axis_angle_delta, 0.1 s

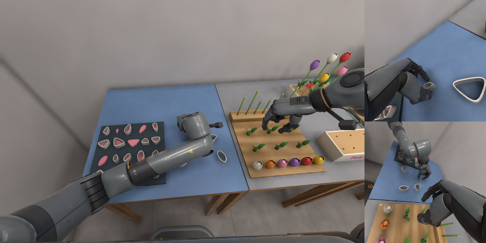R 436 -322 174, -2 0 -100, 45 89 0, 19, tips 16 22 124, 26 71 125, 6 44 75, -13 40 67. L 529 -41 23, 0 1 -100, -96 -27 0, 13, tips 16 -26 123, 25 -67 125, 6 -44 75, -13 -41 67. Base. Head -2 52. Camera 125 -3 617, 61 -2 -79, -3 -100 0

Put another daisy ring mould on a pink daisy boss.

right gripper: 1.9; thumb: 0.0 0.0 0.0; index: 0.0 0.0 0.0; middle: 0.0 0.0 -0.1; ring: 0.0 0.0 0.0
left position: 0.0 0.0 0.0; rotation: -0.79 -0.16 0.59 0.1; gripper: 1.1; thumb: 0.1 -0.2 0.0; index: 0.0 0.2 0.0; middle: 0.0 0.0 0.0; ring: 0.0 0.0 0.0
head: -0.2 -0.1
